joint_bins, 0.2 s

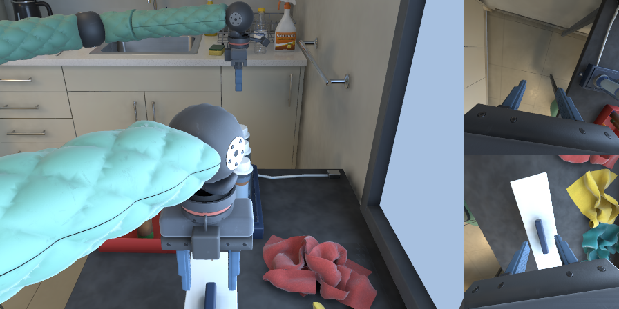R joints 110 54 -111 108 -81 81 147, 749 -292 1009, 0 0 -100, 100 -9 0, 51. L joints 84 58 -77 78 85 -97 15, 879 542 1001, 0 0 -100, -9 -100 0, 60. Torso joints 633. Camera 743 -679 1416, 8 87 -48, 100 -9 0

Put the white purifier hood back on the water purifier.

128 131 128 128 127 129 126 118 128 128 128 128 128 128 128 138 128
